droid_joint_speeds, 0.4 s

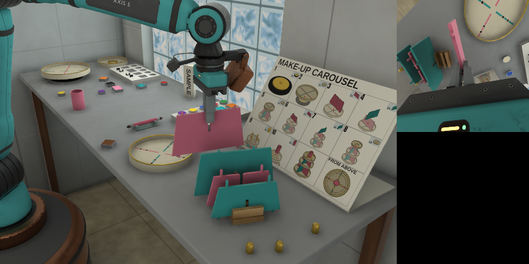R joints 72 10 92 0 77 -32, 282 -666 157, 0 -1 -100, 64 77 -1, 6. Base. Camera -443 -1094 516, 76 48 -43, 54 -84 0

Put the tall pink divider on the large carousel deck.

[-0.32, -0.35, 0.39, 0.01, -0.05, -0.07, 1.00, 0.000, 0.000, 0.000]
